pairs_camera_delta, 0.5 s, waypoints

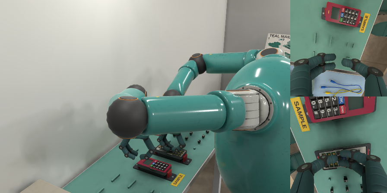R 110 225 1297, 3 93 38, -80 -21 57, 2, tips 0 -10 130, 12 11 132, -12 6 130. L -24 214 1078, 3 92 38, 92 12 -36, 12, tips 0 15 130, 12 -14 130, -12 -14 130. Base. Camera 1555, -2 -92 -39

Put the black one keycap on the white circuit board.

R: position x=+1 y=+3 z=+0 rotation rx=+0.3 ry=+5.0 rz=+2.4 grip=-1 thumb thumb_x=+0 thumb_y=+2 thumb_z=-2 index index_x=+0 index_y=-3 index_z=-2 middle middle_x=+0 middle_y=+0 middle_z=+0 | L: grip=-1 thumb thumb_x=+0 thumb_y=+1 thumb_z=+0 index index_x=+0 index_y=-1 index_z=+0 middle middle_x=+0 middle_y=+1 middle_z=+0
